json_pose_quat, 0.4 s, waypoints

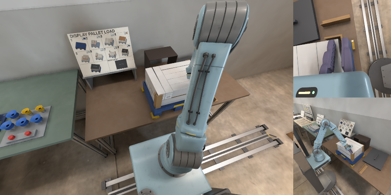R 379 -364 263, 1 -78 -62, -100 -1 -1, 13. Base. Camera 11 163 770, 57 -17 -80, -29 -96 0
{"arm": {"position": [0.379, -0.364, 0.263], "rotation": [0.305, 0.638, -0.636, 0.311], "gripper": 0.013}, "base": [0.000, 0.000, 0.000]}

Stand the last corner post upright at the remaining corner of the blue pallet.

{"arm": {"position": [0.377, -0.370, 0.295], "rotation": [0.305, 0.618, -0.662, 0.295]}}
